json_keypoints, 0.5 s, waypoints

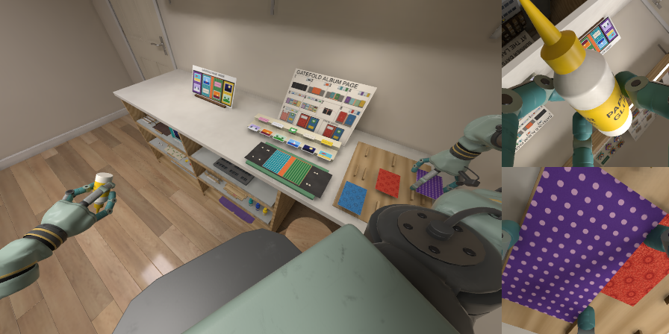R 108 -813 85, 0 -1 -100, 89 46 0, 107, tips 0 -66 147, 51 31 147, -51 30 147. L 541 205 192, 81 -51 -29, 58 78 25, 34, tips 0 35 147, 18 -9 144, -15 -12 144. Base. Head -29 49. Camera 92 -39 611, 58 -31 -75, -48 -88 0
{"right": {"points": [108.0, -812.2, 205.3, 51.4, -842.0, 85.4, 164.7, -783.7, 85.2], "thumb": [0.0, -66.0, 146.5], "index": [51.4, 30.8, 146.7], "middle": [-50.7, 30.5, 146.6]}, "left": {"points": [444.0, 265.9, 227.0, 556.8, 226.1, 198.4, 525.8, 184.3, 184.8], "thumb": [0.0, 35.2, 146.6], "index": [18.5, -8.6, 144.5], "middle": [-14.9, -12.0, 144.2]}, "base": [0.0, 0.0, 0.000], "head": [-0.498, 0.850]}

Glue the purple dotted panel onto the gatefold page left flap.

{"right": {"points": [153.6, -773.8, 234.3, 103.5, -800.2, 114.4, 204.1, -748.6, 114.2], "thumb": [0.0, -64.0, 146.9], "index": [50.1, 29.2, 146.9], "middle": [-49.3, 28.7, 146.8]}, "left": {"points": [443.7, 266.3, 227.0, 552.1, 220.5, 196.6, 530.0, 190.6, 186.9], "thumb": [0.0, 10.2, 137.5], "index": [15.4, 1.4, 141.5], "middle": [-9.9, 5.9, 137.5]}}
